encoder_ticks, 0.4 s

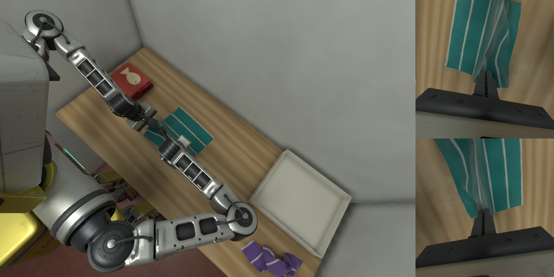R joints 73 44 -95 130 -126 79 0, 359 -111 878, 28 10 -96, 96 -4 27, 2. L joints 98 32 -122 126 -123 52 11, 367 55 879, 27 -25 -93, -96 4 -29, 2. Torso joints 424. Base. Camera 216 -298 1653, 31 17 -94, 64 -77 8
2881,2552,963,3523,612,2942,2053,2,3160,2412,665,3476,653,2640,2177,2,424,0,0,2048

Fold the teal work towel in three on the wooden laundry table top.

2897,2553,965,3542,531,2959,2072,4,3168,2421,679,3497,556,2677,2218,4,424,0,0,2048
